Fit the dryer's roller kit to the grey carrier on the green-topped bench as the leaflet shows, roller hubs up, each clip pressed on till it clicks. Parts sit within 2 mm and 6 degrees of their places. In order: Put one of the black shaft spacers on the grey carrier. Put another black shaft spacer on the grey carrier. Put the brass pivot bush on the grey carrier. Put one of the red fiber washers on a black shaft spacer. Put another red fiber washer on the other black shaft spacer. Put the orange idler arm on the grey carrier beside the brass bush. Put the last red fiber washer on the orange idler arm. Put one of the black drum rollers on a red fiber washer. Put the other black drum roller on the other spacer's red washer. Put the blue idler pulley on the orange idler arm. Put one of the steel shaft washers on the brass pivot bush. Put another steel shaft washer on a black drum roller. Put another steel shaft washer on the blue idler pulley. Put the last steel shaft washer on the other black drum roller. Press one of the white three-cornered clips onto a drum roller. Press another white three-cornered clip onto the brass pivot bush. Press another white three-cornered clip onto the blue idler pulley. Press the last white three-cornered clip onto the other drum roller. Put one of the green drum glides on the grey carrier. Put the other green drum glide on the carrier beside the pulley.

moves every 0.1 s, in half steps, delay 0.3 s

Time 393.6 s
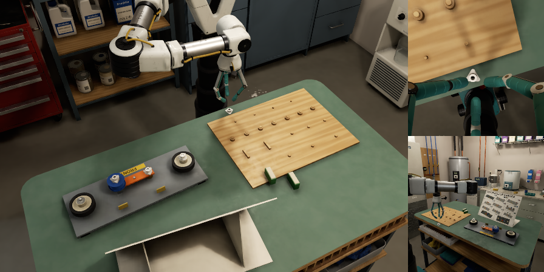C547 R518750528500600500408500539027t500480699i518510699m483510699e441670485

hold
hold
hold
R501510503
R499522502
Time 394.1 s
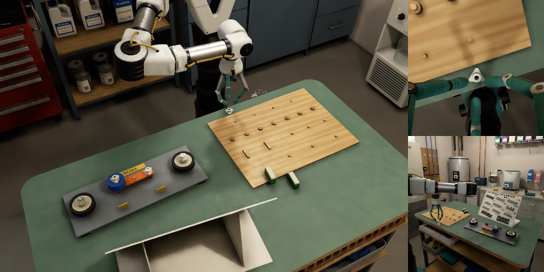C547 R518753529500600500408500539027t500480699i518510699m483510699e442672485

R498534503
R496540503
R498544503
R499544502
R501536503
R501524503
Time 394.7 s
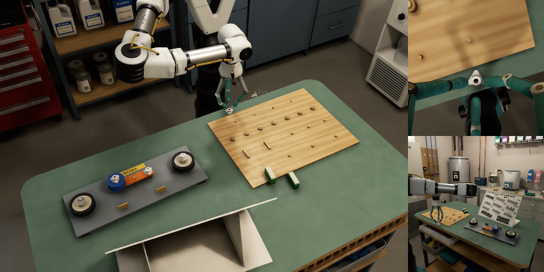C547 R518758529500600500408500539027t500480699i518510699m483510699e442675485

hold
R501504503
hold
R501500503499500502500
hold
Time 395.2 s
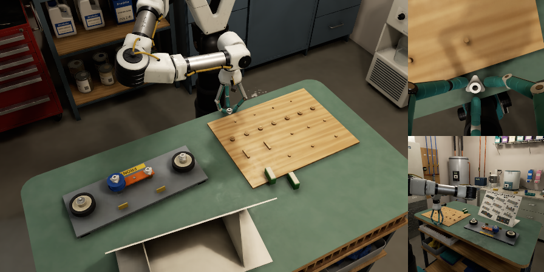C547 R518765529500600500408500539027t500480699i518510699m483510699e441678486

hold
Rt500502500i498499500m502499500
Rt500505500i496498500m504498500
hold
Rt500505500i496498500m504498500
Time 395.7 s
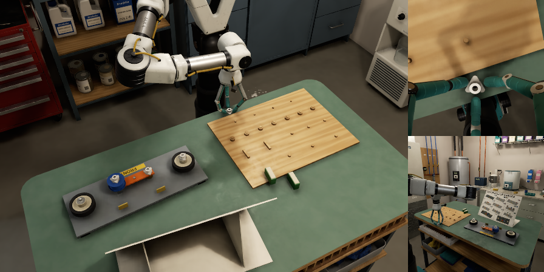C547 R518765529500600500408500539027t500480699i518510699m483510699e442679486

Rt500505500i497498500m503498500
Rt500505500i497498500m503498500
Rt500505500i496498500m504498500
Rt500502499i497498499m503498499
Rt500507497i491495496m509495496
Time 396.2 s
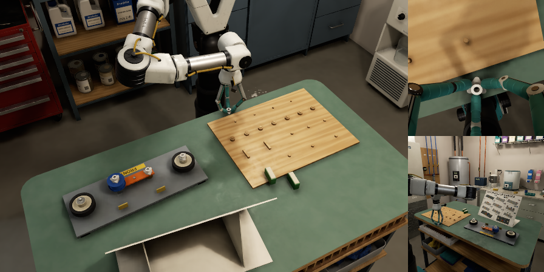C547 R518765529500600500408500539014t500488700i512507699m488507699e442678486

R501498503t500511495i485491493m514492493
Rt500512496m515492494
Rt500511496i485491494
hold
hold
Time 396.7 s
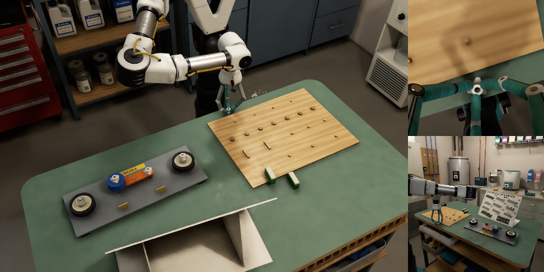C547 R518765529500600500408500539011t500490699i511507699m490506698e442678486

R501476503i485490494
R499450502e490468497
R496420495498498499500
R486400485498494499500
R467396465500492500500
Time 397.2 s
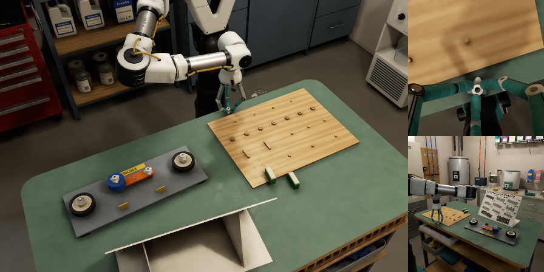C547 R518762529500600500408500539011t500490699i511507699m490506699e442677486

R448400446500490500500
R428420425499490502500
R414440413499488502500m515494495
R405464403499488502500
R400480400499488502500
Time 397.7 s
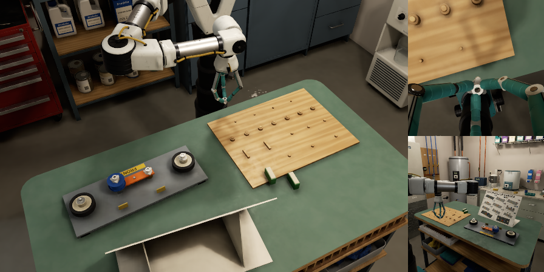C547 R511744521500600499406500534011t500490699i511507699m490506699e429666488

R401490398500488500500
R401494398500488500500e383492577
R399496397497488501500e398494576
R398498399497490501500e411490572
R396498400497490501500
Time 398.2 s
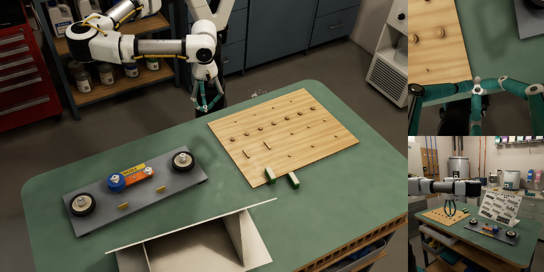C547 R491739501500600500403500526011t500490699i512507699m490506699e403663501

R396496400497490501500
R395496402499488502500
R395498402499488502500
R394498403499488502500
R394498403497488501500
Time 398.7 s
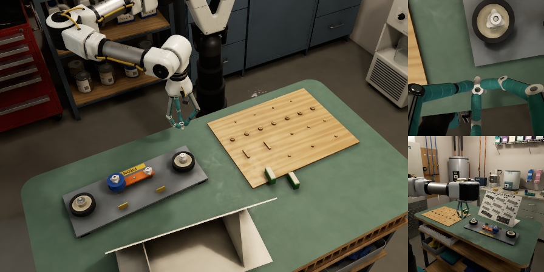C547 R471739480500600499402501519011t500490699i512507699m490506699e388662514

R393498405497488501500
R392498407497488501500t500509497i484491493
R392498407497490501500
R390496406497490501500
R389496408497490501500
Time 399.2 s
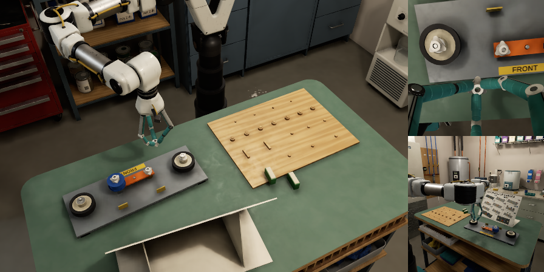C547 R449739461500600499401501511011t500490699i512507699m490506699e382663520

R388496409497488501500
R390496410496488503500
R390498410496488503500e514498480
R388496409496488503500e523496472
R389496412497490501500e529496466
